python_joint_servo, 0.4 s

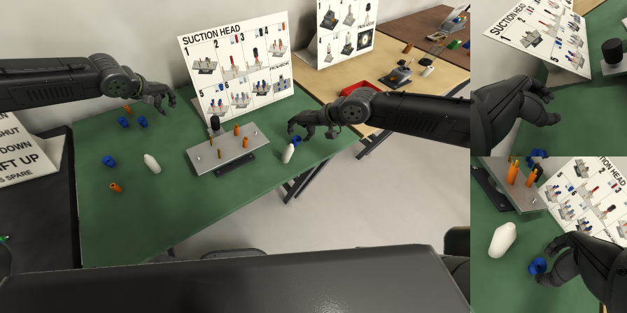R joints 99 68 -117 111 86 -34 0, 495 -245 50, 0 0 -100, 74 68 0, 41, tips 13 12 104, 20 66 106, 5 67 105, -8 34 55, -18 33 50. L joints 111 49 -124 100 82 -34 29, 587 188 111, 4 -2 -100, -88 47 -4, 28, tips 13 -19 105, 20 -60 106, 5 -59 106, -8 -33 56, -18 -33 50. Torso joints 703. Base. Camera 124 -5 510, 54 -4 -84, -7 -100 0
right.servo_j([1.727, 1.194, -2.038, 1.945, 1.497, -0.601, 0.007])
right.gripper.move(0.041)
right.move_thumb(0.013, 0.012, 0.104)
right.move_index(0.020, 0.066, 0.106)
right.move_middle(0.005, 0.067, 0.105)
right.move_ring(-0.008, 0.034, 0.055)
right.move_little(-0.018, 0.033, 0.050)
left.servo_j([1.932, 0.850, -2.157, 1.737, 1.429, -0.588, 0.510])
left.gripper.move(0.028)
left.move_thumb(0.013, -0.019, 0.105)
left.move_index(0.020, -0.060, 0.106)
left.move_middle(0.005, -0.059, 0.106)
left.move_ring(-0.008, -0.033, 0.056)
left.move_little(-0.018, -0.033, 0.050)
torso.move(0.703)
base.move(0.000, 0.000, 0.000)

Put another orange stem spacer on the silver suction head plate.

right.servo_j([1.728, 1.195, -2.037, 1.946, 1.499, -0.603, 0.006])
right.move_ring(-0.009, 0.033, 0.056)
right.move_little(-0.018, 0.033, 0.049)
left.servo_j([1.837, 0.858, -2.132, 1.460, 1.406, -0.639, 0.616])
left.move_middle(0.005, -0.059, 0.105)
left.move_ring(-0.009, -0.033, 0.056)
left.move_little(-0.017, -0.033, 0.050)
